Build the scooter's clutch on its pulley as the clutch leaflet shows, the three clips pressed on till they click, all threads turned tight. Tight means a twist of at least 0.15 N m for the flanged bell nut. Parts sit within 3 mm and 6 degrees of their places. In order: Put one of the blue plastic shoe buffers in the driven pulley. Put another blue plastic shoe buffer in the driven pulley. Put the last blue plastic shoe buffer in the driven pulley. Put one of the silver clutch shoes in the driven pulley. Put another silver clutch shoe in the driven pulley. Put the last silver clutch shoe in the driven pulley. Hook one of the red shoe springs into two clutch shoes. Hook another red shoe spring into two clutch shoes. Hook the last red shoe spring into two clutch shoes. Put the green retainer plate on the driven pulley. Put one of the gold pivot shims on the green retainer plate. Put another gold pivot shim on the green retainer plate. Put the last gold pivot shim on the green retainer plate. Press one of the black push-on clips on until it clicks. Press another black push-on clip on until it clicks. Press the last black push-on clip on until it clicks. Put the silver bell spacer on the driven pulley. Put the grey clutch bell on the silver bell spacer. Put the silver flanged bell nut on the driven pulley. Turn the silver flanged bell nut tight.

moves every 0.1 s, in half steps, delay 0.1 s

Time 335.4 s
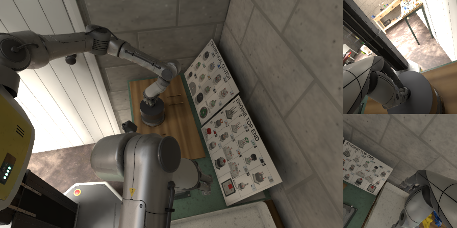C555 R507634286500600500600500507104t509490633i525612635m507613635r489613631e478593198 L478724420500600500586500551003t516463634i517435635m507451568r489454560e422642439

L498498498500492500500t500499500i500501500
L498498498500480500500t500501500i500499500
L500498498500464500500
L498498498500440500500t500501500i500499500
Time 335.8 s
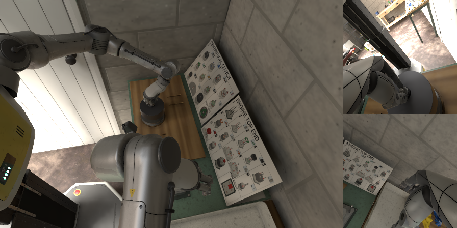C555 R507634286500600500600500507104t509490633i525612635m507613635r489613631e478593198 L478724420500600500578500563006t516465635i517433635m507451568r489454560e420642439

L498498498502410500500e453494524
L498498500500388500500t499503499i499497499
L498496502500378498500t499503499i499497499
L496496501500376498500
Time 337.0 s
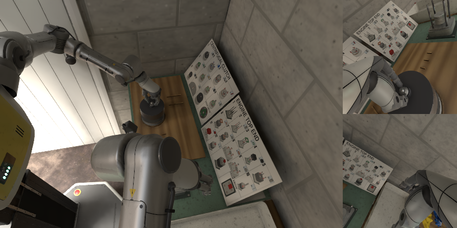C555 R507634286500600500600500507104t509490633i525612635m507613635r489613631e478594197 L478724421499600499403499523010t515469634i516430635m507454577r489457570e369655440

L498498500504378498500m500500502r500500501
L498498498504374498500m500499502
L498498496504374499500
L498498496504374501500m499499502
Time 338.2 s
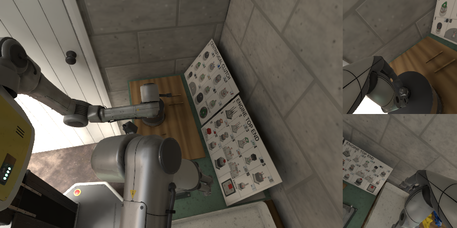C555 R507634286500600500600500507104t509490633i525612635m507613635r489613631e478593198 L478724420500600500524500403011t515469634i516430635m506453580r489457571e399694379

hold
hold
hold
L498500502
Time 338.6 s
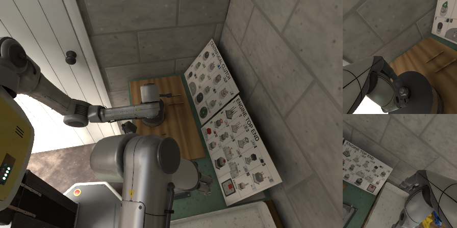C555 R507634286500600500600500507104t509490633i525612635m507613635r489613631e478593198 L477724420500600500524500403011t515469634i516430635m506453580r489457571e399694379

hold
hold
hold
L498498498t500497500
L498498496500502500500t501496500i500503500
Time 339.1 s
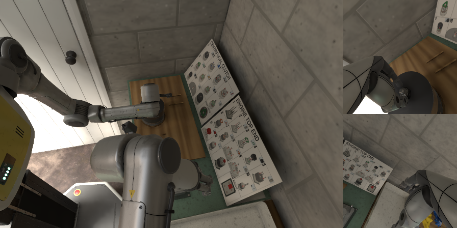C555 R507634286500600500600500507104t509490633i525612635m507613635r489613631e478593198 L477724421500600500524500403011t515469634i516430635m506453580r489457571e399694379

L498498496500506500500t501496500
L498498498500512500500t501496500
L498498500500520500500i501503500
L498498500500528498500t500501500
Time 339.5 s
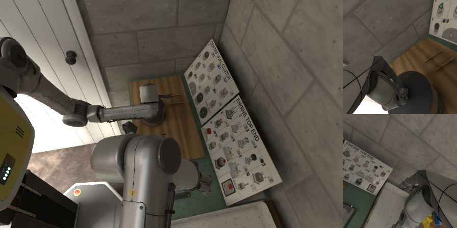C555 R507634286500600500600500507104t509490633i525612635m507613635r489613631e478593198 L477724420499600500516500401005t516465634i517433635m506453580r489457571e397694380

L496498501500542498500i500503500e458496534
L498498502500558500500t501495499i500504499
L498500502500584500500t502483495i502514495m500500497r500500497
L498500500500606498500t503473490i504523490e402470599
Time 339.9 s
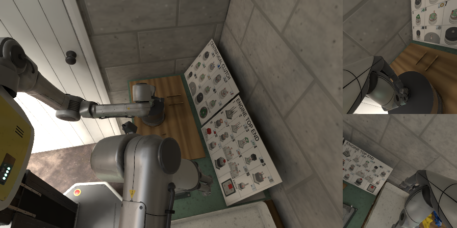C555 R507634286500600500600500507104t509490633i525612635m507613635r489613631e478593198 L478724421499600501476500403004t516465634i517435635m506453579r489457571e385693390

L496498501498618498500t503472489i504524490m501500496r500500497
L498498500498620498500t503472489m501500497r500500497
L498498500498620498500t503473489m500500497r500500497e435406641
L498498500498622498500t503473489m500500497r500500497
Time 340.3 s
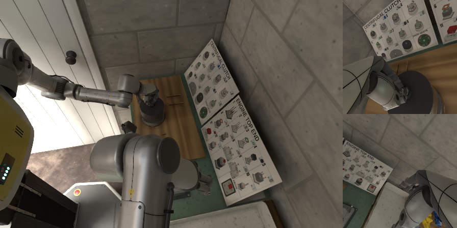C555 R507633286500600500600500507104t509490633i525612635m507613635r489613631e478593198 L477724420499600501412500453003t516463634i517435635m507453575r489456566e367680415

L500498498498622500500t503473489i505524489m500500497r500499497
L499498496496620501500t503474489m500500497r500499497
L499498496496610501500t502474490i505525489m500500497r500499497
L498498498496598501500t502474489m500500497r500499497e592346593
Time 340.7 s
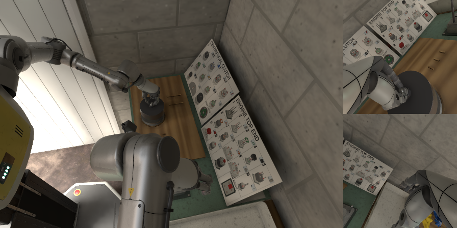C555 R507633287500600500600500507104t509490633i525612635m507613635r489613631e478593198 L478725420499600502406499534003t516463634i517435635m507453571r489455563e372649444

L496498501498590500500t502473489m500500497
L496498502498588500500t502473489m500499498r500499499e588434525
L498496500498588502500t502474489m500499498r500499499
L498496498498598502500t502475490m500499499
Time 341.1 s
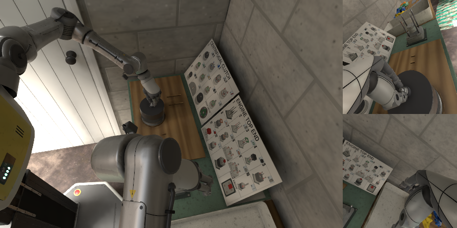C555 R507634286500600500600500507104t509490633i525612635m507613635r489613631e478594197 L478725421501600501443499582003t517462634i517434635m507452568r489454560e389633452

L498498496498610502500t502475490
L498498496498608502500t502475490
L498496496501594504500t502475490
L498496496502578504500t502475490
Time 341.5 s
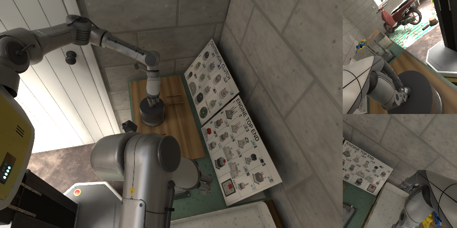C555 R507634286500600500600500507104t509490633i525612635m507613635r489613631e478593198 L478725421501600500511500599003t517462634i517434635m507452568r489454560e404638447

L498496496502566502500t502475490
L498498496500544502500t502475490
Lt502474490
Lt502475490
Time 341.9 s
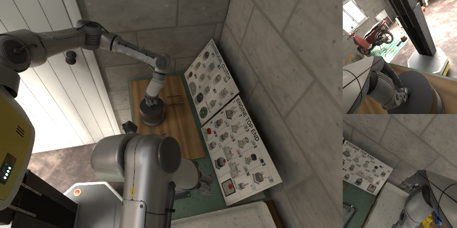C555 R507634286500600500600500507104t509490633i525612635m507613635r489613631e478593198 L478724421500600499542501591003t516462634i517435635m507452568r489454560e412640444

L496496499502500500500t501475490
Lt501475490
Lt501475490
Lt501477491i504523490
Lt500489497i502511497
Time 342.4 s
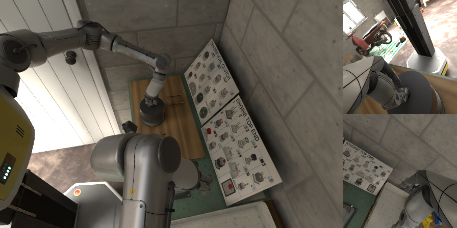C555 R507634286500600500600500507104t509490633i525612635m507613635r489613631e478593198 L478724421500600500542500591003t516463634i517435635m507452568r489454560e412640444

Lt500501500i500499500
L498498496500488500500
L496498497500474500500
L496498499500476500500t500500499i500499500
Lt500501500i500498500
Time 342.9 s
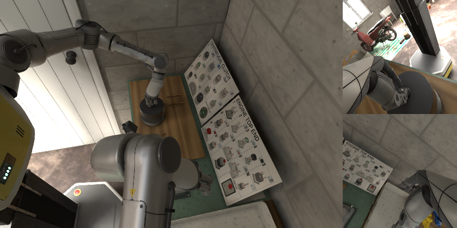C555 R507634286500600500600500507104t509490633i525612635m507613635r489613631e478593198 L477724421500600500531500595006t516465634i517433635m507452568r489454560e409640445

Lt500501500i500498500
Lt500501500
Lt500502500m500500502r500501503
Lt500503500m500503505r500501506
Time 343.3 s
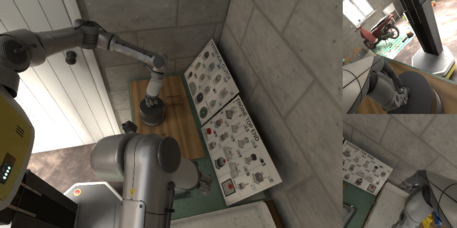C555 R507634286500600500600500507104t509490633i525612635m507613635r489613631e478593198 L477724421500600500530500596009t516466634i517431635m507452568r489454560e409640445

L498496496m500501507r500501506
Lm500500504r500501506
Li500499500m500500503r500501505
Lm499500502r500501504
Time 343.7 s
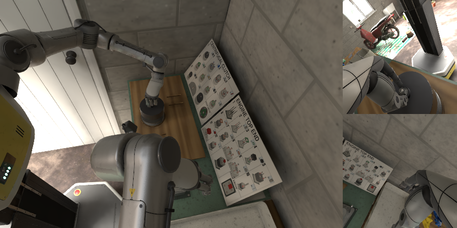C555 R507634286500600500600500507104t509490633i525612635m507613635r489613631e478593198 L477724420500600500530500595011t515469634i517431635m507453574r489456568e409640445

Lm499500502r500501503
Lm500500502
Lm500500502
Lm500500502
Lm500500502
Lm500500503
hold
L500498498m500499502
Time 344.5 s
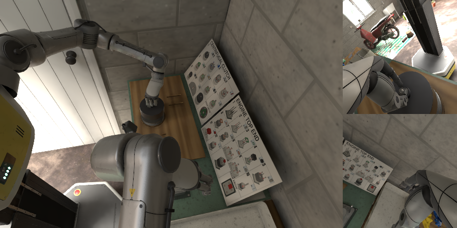C555 R507634286500600500600500507104t509490633i525612635m507613635r489613631e478593198 L477724420500600500530500595011t515469634i517430635m507454580r489457571e409640445

hold
Lt500499500i499501500
Lt501496500i500504500
Li500508500
Li500504500
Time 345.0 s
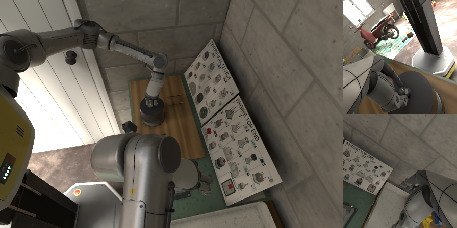C555 R507634286500600500600500507104t509490633i525612635m507613635r489613631e478593198 L478724420500600500530500595008t516466634i517432635m507453581r489457571e409640445

Lt500497500i500504500
Lt501491498i502509497m500500499r500500499
Lt502477491i504524490m500500496r500500497
Lt504464483i507535481
Lt504464482i507536480m500500496r500500497
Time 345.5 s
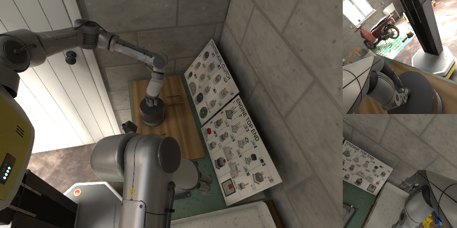C555 R507634286500600500600500507104t509490633i525612635m507613635r489613631e478593198 L478724420500600500530500595003t516463634i517436635m507453578r489457569e409640445

Lt505463482i508536480m500500497r500500497
Lt504464482m500500497r500500497
Lt504464482m500500497r500500497
Lt504464482m500500497r500499497
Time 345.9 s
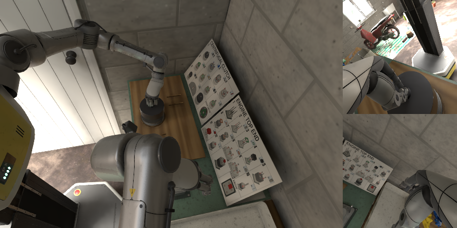C555 R507634286500600500600500507104t509490633i525612635m507613635r489613631e478593198 L478724420500600500530500596002t516463633i517436635m507452574r489457565e409640445

Lt504464482m500500497r500499497
Lt504464482m500500497r500499497
Lt504464482m500500497
Lt504464482m500500497r500499498
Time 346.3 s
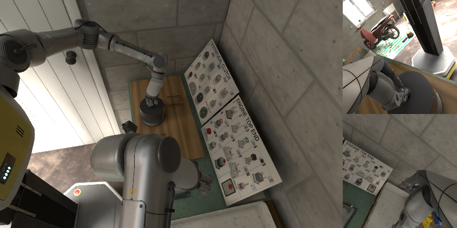C555 R507634286500600500600500507104t509490633i525612635m507613635r489613631e478593198 L478724420500600500530500596002t516463633i517436635m507452570r489455562e409640445

L498500496502502500500t504464482m500499497
L498502496502514500500t504464482r500498499
L498504498500524500500t504464482
L498504498500530500500t504464482
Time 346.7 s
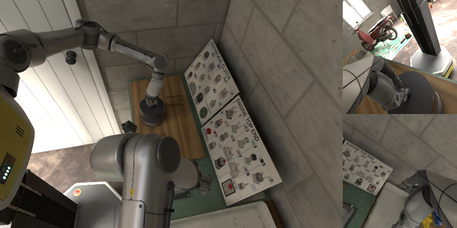C555 R507634286500600500600500507104t509490633i525612635m507613635r489613631e478593198 L478724420500600500537500593003t516463633i517436635m507451567r489454560e411640444

L498504496502530500500t504464482
L496504497502530500500t504464482
L496502499502530500500t504464482
L496502499502532500500t504464482
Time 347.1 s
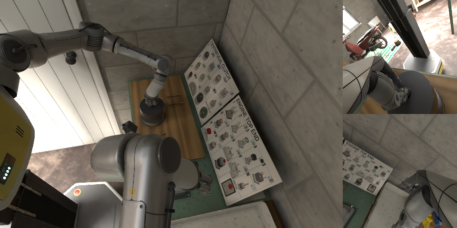C555 R507634286500600500600500507104t509490633i525612635m507613635r489613631e478593198 L478725420500600500555500583003t516462633i517436635m507451567r489453560e415641442

L496502497502532500500t504464483i508537480
L496502497500532500500t504465483
L496502497500528500500t504465482e527500489
L496502497502518500500t504464482i508538479
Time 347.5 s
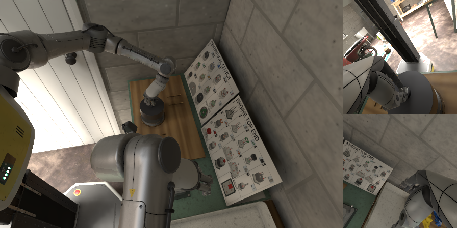C555 R507634286500600500600500507104t509490633i525612635m507613635r489613631e478593198 L478725420500600499571501571003t516462633i517435635m507451567r489453560e419641441

L498502496t504464482
Lt504465482
Lt504465483
L498498498500500500500t504465483
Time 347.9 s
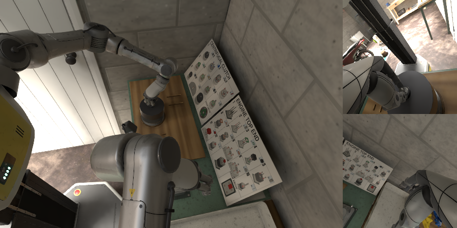C555 R507634286500600500600500507104t509490633i525612635m507613635r489613631e478593198 L478725420500600500572500569003t517462633i517435635m507451567r489453560e420640440

Lt504465483
Lt504465483
Lt504465483
Lt502473488i506530486
L498500496t501490497i502511497
L496502497502498500500t500501500i500499500
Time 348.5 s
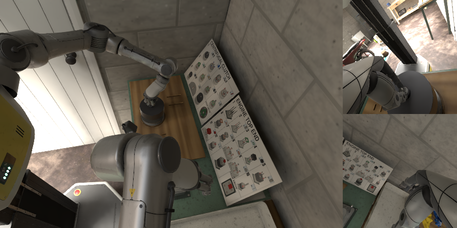C555 R507634286500600500600500507104t509490633i525612635m507613635r489613631e478593198 L478725420500600500572501569003t516463633i517435636m507451567r489453560e420640440

L496500497502478500500
L496496497500460500500i500499500
L498494498500468500500t500500499i500498500
L498496498t500501500i500497500
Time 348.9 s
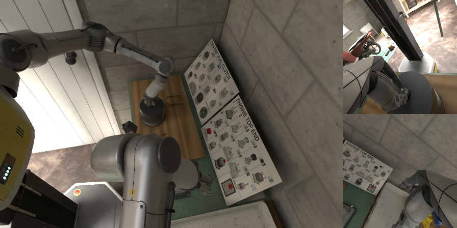C555 R507634286500600500600500507104t509490633i525612635m507613635r489613631e478593198 L477724420499600500557500582007t516465634i517433636m507451567r489453560e416640442

L499496496500498498500t500502500i500496500
Lt500502500i500498500
hold
Lt500501500m500501504r500502504
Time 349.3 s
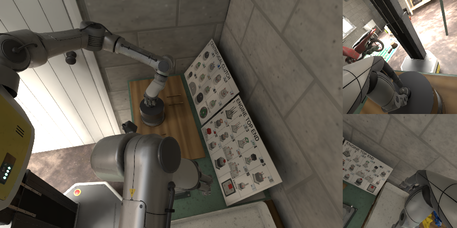C555 R507634286500600500600500507104t509490633i525612635m507613635r489613631e478593197 L478724420500600500557500582010t516467633i517430636m507451567r489453560e416640442

Lm500501506r500503507
L498498496t500501501m499501509r500503507
L498498496r500501506
Lm499499504r500500504
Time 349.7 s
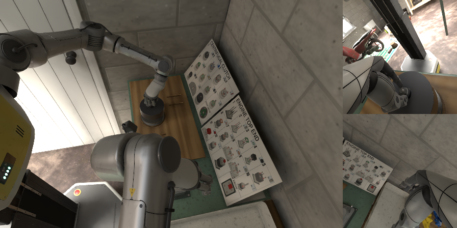C555 R507634286500600500600500507104t509490633i525612635m507613635r489613631e478593198 L478724420500600500557500582011t515468634i517430636m507453576r489457568e416640442

Li499500500m500500502r500500503
Lm500500502
Lt500498500i499502500m500501503
Lt501495500i501506500
Li501506500
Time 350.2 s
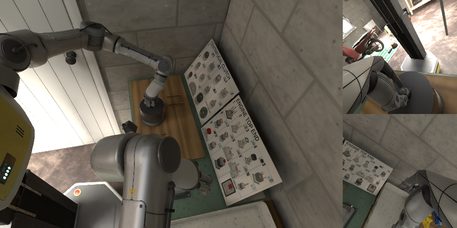C555 R507634286500600500600500507104t509490633i525612635m507613635r489613631e478593198 L478724420500600500557500582008t516467634i516432636m507453580r489457571e416640442

Lt501498500i501506500
Lt500496499i500504499
Lt502481494i503518493m500500498r500500498
Lt504467485i506531484m500500496r500500497
Lt505461481i507536480r500500497
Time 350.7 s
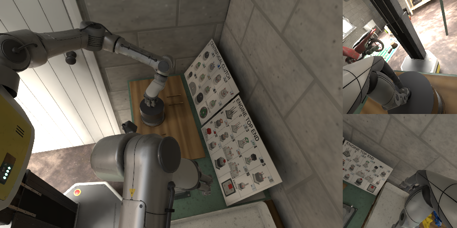C555 R507634286500600500600500507104t509490633i525612635m507613635r489613631e478593198 L478724420500600500557500582003t516464634i517437635m507453578r489457569e416640442

Lt505462481i507535480m500500497r500500497
Lt505461481i508536480m500500497r500500497
Lt505461481m500500497r500500497
Lt505461481m500500497r500499497
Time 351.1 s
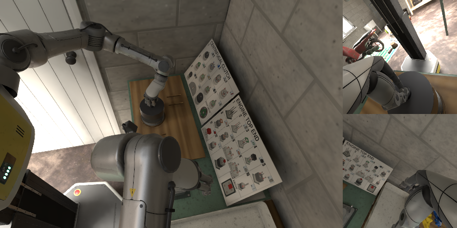C555 R507634286500600500600500507104t509490633i525612635m507613635r489613631e478593198 L478724420500600500557500582003t516464634i517437635m507453574r489457566e416640442

Lt504462482i507535481m500500497r500499497
Lt504464483i507534482m500500497r500499497
Lt504465484i507533483m500500497
Lt504466484i506532483m500500497r500499498
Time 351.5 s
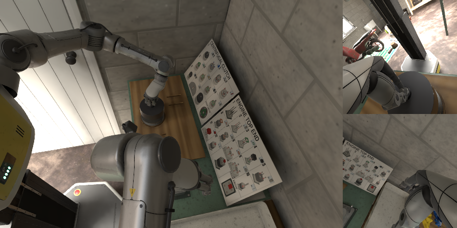C555 R507634286500600500600500507104t509490633i525612635m507613635r489613631e478593198 L478724420500600500557500582003t516464634i517437635m507453571r489455562e416640442

L498498498t503466485i506532484m500499497
L498500498502502500500t503467485i506531484r500499499
L498502498502510500500t504467485r500499499
L498504498500520500500t504467485
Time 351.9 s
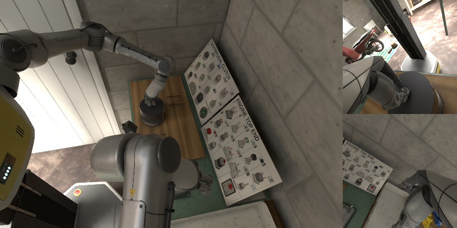C555 R507634286500600500600500507104t509490633i525612635m507613635r489613631e478593198 L478724420500600500559500581003t516464634i517437635m507452568r489454561e416640442

L498504498500526500500t503467485i506532484
L498504496502528500500t504466485i507533483
L496502497502528500500t504466484
L496502497502530500500t504466485
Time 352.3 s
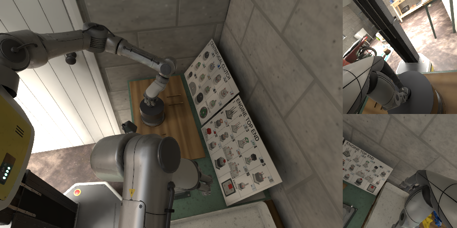C555 R507634286500600500600500507104t509490633i525612635m507613635r489613631e478593198 L478725420500600500572500569003t516463634i517436636m507452568r489454560e419641440

L496502497500530500500t504466485
L496502497500528500500t504467485
L498502496502518500500t504467485i507533483
Lt504467485
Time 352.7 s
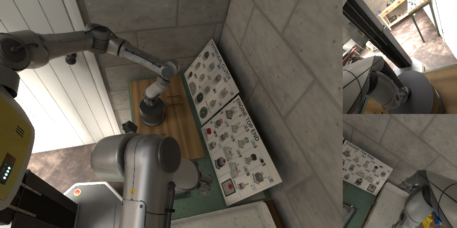C555 R507634286500600500600500507104t509490633i525612635m507613635r489613631e478593198 L478725420500600500582500557004t516464634i517436635m507452568r489454560e422641439

Lt503467485
Lt503467485
L498498500500500500500t504465484i507533483
Lt504465484
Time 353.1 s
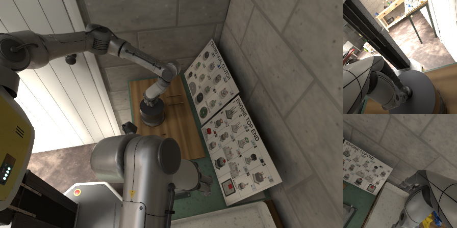C555 R507634286500600500600500507104t509490633i525612635m507613635r489613631e478593198 L478725419500600500583500555002t516463634i517438635m507452568r489454560e423641439

Lt504465484
Lt503466484i507533482
Lt503471487i506528486
L495500505502494498500t501487496i502513496
L493502507502488498500t500501500i500499500
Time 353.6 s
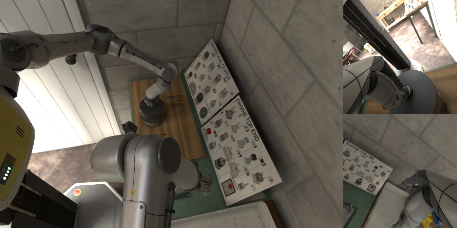C555 R507634286500600500600500507104t509490633i525612635m507613635r489613631e478593198 L478725419500600500583501556002t516463634i517438635m507452568r489454560e422641439

L493500507502474500500
L493498507502458500500i500499500
L495498505500454500500t500499500i500499500
L494496503500460500500t500500499i500499499
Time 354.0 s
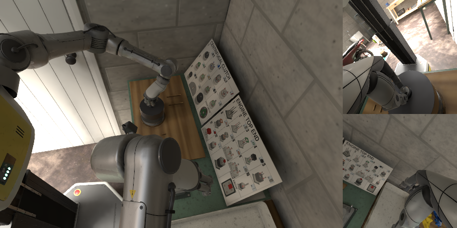C555 R507634286500600500600500507104t509490633i525612635m507613635r489613631e478593198 L478725420500600500567500574007t516466634i517435636m507452568r489454560e418641441

L496496501500474500500t500503499i500496499m500500502r500501502
L496496499i499495499m500501505r500501506
Li499496500m500501504r500503507
Lt500501501m500501507r500502507
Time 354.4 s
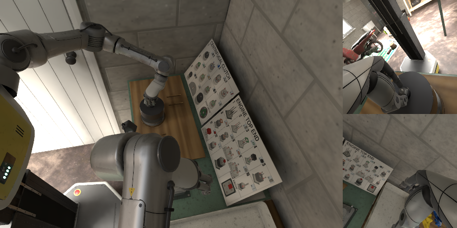C555 R507634286500600500600500507104t509490633i525612635m507613635r489613631e478593198 L477724420500600500558500581011t515469633i516430635m507453572r489455565e416641442

Li500500501m500500505r500501505
Lm500499505r500500504
Lt500498500m500500505
Lt501495500i500504500
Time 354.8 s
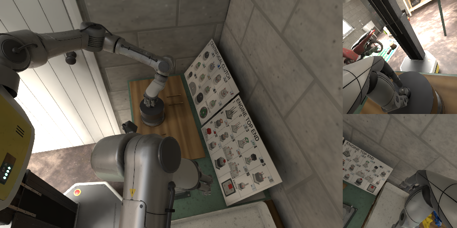C555 R507634286500600500600500507104t509490633i525612635m507613635r489613631e478593198 L477724420500600500558500581012t515469634i516429636m507453578r489457571e416641442

Lt501495500i501506500
Lt501495500
Lt500501500i501506500
Lt501492498i501507498m500500499
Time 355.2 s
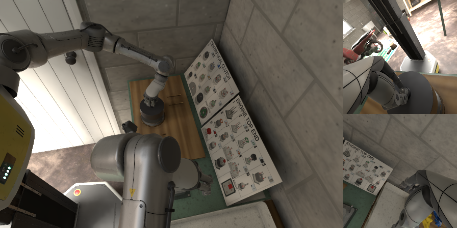C555 R507634286500600500600500507104t509490633i525612635m507613635r489613631e478593198 L477724420500600500558500581005t516466635i517435636m507453580r489457571e416641442

Lt502477492i503521491m500500497r500500497
Lt504463483i506533482m500500496
Lt505461480i507535480r500500497
Lt505460480i507536480m500500497r500500497
Lt505461480m500500497r500500497
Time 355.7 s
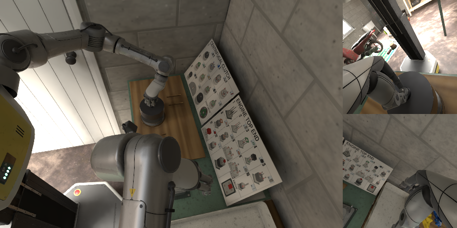C555 R507634286500600500600500507104t509490633i525612635m507613635r489613631e478593198 L477724420500600500558500581002t516463634i517437635m507453576r489457567e416641442

Lt505461481i507536480m500500497r500500497
Lt505461481m500500497r500499497
Lt505462481m500500497r500499497
Lt505462481i507535481m500500497r500499497
